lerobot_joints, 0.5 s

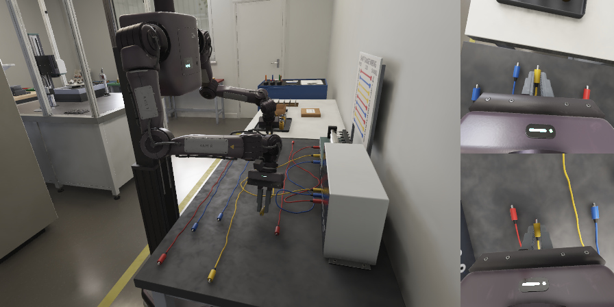R joints 8 15 -18 86 -34 -99 145, 448 -248 48, -3 -40 -92, -100 8 0, 12. L joints -12 37 5 92 -51 -81 146, 359 495 48, -4 50 -87, 100 8 1, 12. Torso joints 910. Base. Camera 574 -964 551, -28 88 -39, 96 28 -5
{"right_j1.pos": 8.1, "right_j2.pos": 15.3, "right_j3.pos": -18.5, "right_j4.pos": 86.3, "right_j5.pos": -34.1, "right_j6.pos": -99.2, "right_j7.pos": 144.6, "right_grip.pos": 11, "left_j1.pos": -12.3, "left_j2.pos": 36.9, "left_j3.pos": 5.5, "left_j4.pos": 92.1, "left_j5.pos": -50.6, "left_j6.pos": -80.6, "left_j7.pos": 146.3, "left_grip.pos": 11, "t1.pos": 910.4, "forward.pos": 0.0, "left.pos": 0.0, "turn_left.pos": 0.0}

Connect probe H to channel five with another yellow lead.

{"right_j1.pos": 9.2, "right_j2.pos": 16.9, "right_j3.pos": -19.7, "right_j4.pos": 91.1, "right_j5.pos": -40.8, "right_j6.pos": -97.5, "right_j7.pos": 134.3, "right_grip.pos": 0, "left_j1.pos": -9.1, "left_j2.pos": 36.6, "left_j3.pos": -2.5, "left_j4.pos": 101.5, "left_j5.pos": -54.9, "left_j6.pos": -83.1, "left_j7.pos": 141.6, "left_grip.pos": 0, "t1.pos": 910.2, "forward.pos": 0.0, "left.pos": 0.0, "turn_left.pos": 0.0}
